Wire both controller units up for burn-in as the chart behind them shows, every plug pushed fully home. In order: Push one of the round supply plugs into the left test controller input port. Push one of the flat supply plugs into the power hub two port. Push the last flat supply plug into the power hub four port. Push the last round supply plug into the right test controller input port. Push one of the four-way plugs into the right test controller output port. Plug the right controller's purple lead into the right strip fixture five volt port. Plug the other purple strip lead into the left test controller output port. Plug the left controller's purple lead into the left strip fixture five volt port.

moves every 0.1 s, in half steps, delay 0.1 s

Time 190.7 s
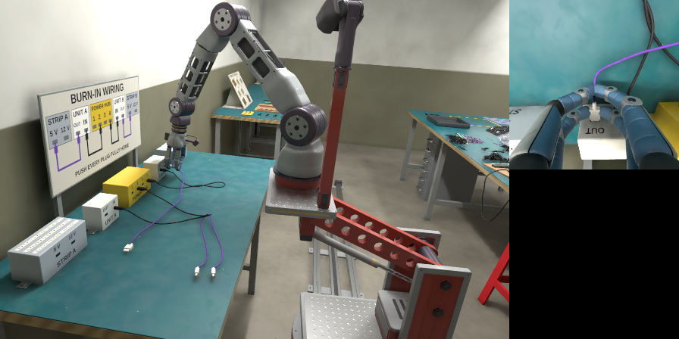C520 R426630610487599502483500402000t519496646i518505647m482514645r482487645e481488584

R494500501
R490500501
R486500503
R484498502
R483498504
R481498504
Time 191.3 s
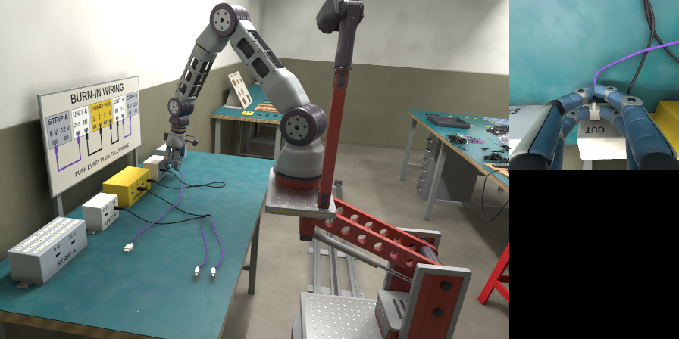C520 R426630610487599502483500402000t519496646i518505647m482514645r482487645e480489584

R484500502
Rr500539475
hold
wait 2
R494498501
R498498502
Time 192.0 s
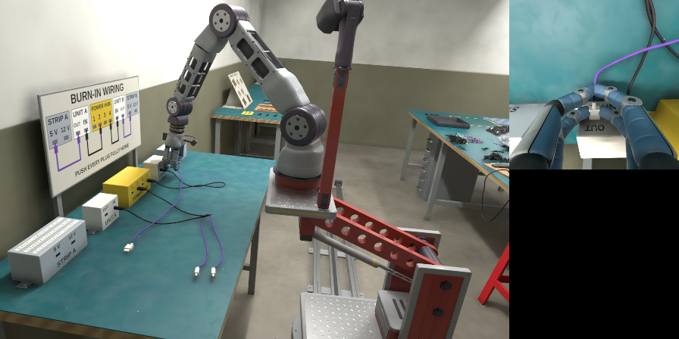C520 R424630610487599502482500402000t519496646i518505647m482514645r482487645e480489584

R498498502500500502500
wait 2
Rm500463476r500538475
R494498501t500519487i500469478m500471484r500530483
Rt500500497i500493494m500489496r500510496
Rt500486500i500512499m500504501r500496501
